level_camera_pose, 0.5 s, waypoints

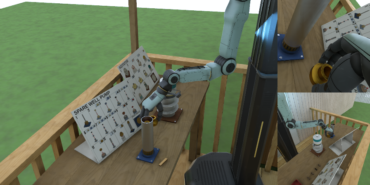R 38 878 1210, -1 100 0, -91 0 -41, 50, tips 20 20 149, 31 88 150, 7 89 150, -13 49 70. Base. Camera 994, -2 50 87, 100 4 0
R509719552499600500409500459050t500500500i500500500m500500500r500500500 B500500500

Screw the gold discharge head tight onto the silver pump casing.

R507692541500600500421500439035t503536491i498481496m500482495r500503498
